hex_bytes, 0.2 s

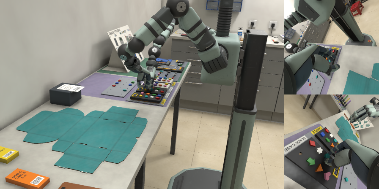R 66 520 1446, 0 100 -1, -29 -1 -96, 7, tips 13 25 104, 13 52 105, 6 37 57, -8 35 50. L 21 442 1234, 1 100 0, -73 0 -68, 21, tips 12 -23 105, 20 -56 105, 5 -56 106, -8 -34 55. Base. Camera 557, 1 36 93, 100 -4 0

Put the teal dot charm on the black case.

7FE7F380C800800800FFF800800800800800800800800800800800800800800800800800800BCA800800800800800800800800800800800800800800800
